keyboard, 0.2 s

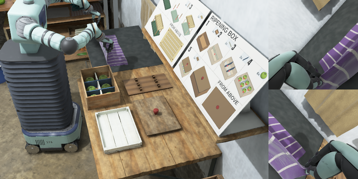R -173 1016 1666, -2 100 -1, 96 2 27, 0, tips 12 30 104, 17 36 103, 4 35 104. L -293 1016 2079, -2 100 -1, -96 -2 -28, 0, tips 13 -27 103, 18 -37 104, 4 -36 104. Base. Camera 1149, 0 63 78, 100 0 0

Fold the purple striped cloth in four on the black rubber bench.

R> d23 f13 w5 k1 j2 L> d25 f13 w6 j2
